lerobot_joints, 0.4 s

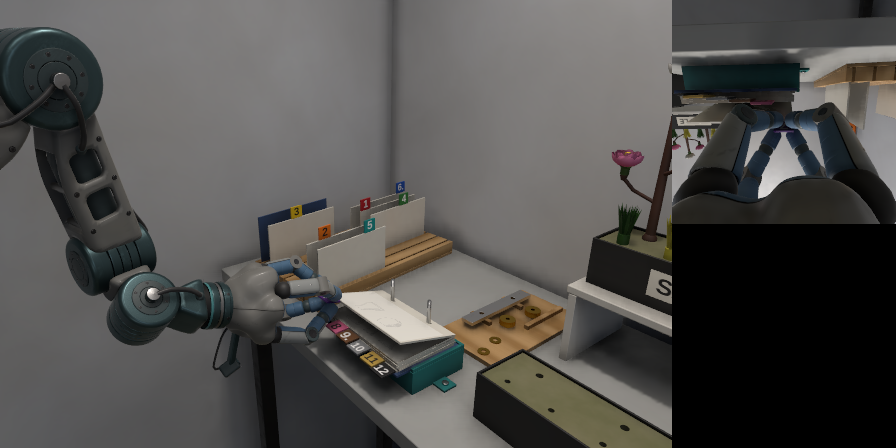R joints -18 6 54 126 44 -67 3, 745 44 89, 96 -6 -27, 24 68 70, 13, tips 0 -14 156, 15 0 154, 0 18 155, -19 0 155. Torso joints 587. Base. Camera 361 -505 471, 56 75 -37, 80 -60 -2
{"j1.pos": -18.5, "j2.pos": 5.9, "j3.pos": 53.8, "j4.pos": 125.6, "j5.pos": 44.3, "j6.pos": -67.0, "j7.pos": 2.8, "grip.pos": 8, "thumb_x.pos": 0.0, "thumb_y.pos": -14.3, "thumb_z.pos": 155.9, "index_x.pos": 14.9, "index_y.pos": 0.0, "index_z.pos": 154.4, "middle_x.pos": 0.0, "middle_y.pos": 17.8, "middle_z.pos": 155.2, "ring_x.pos": -18.8, "ring_y.pos": 0.0, "ring_z.pos": 155.4, "t1.pos": 587.0, "forward.pos": 0.0, "left.pos": 0.0, "turn_left.pos": 0.0}

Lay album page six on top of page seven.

{"j1.pos": -24.6, "j2.pos": 13.9, "j3.pos": 54.2, "j4.pos": 128.7, "j5.pos": 47.5, "j6.pos": -70.8, "j7.pos": 6.2, "grip.pos": 15, "thumb_x.pos": 0.0, "thumb_y.pos": -21.8, "thumb_z.pos": 157.1, "index_x.pos": 21.0, "index_y.pos": 0.0, "index_z.pos": 157.0, "middle_x.pos": 0.0, "middle_y.pos": 21.6, "middle_z.pos": 156.9, "ring_x.pos": -21.5, "ring_y.pos": 0.0, "ring_z.pos": 156.7, "t1.pos": 587.0, "forward.pos": 0.0, "left.pos": 0.0, "turn_left.pos": 0.0}
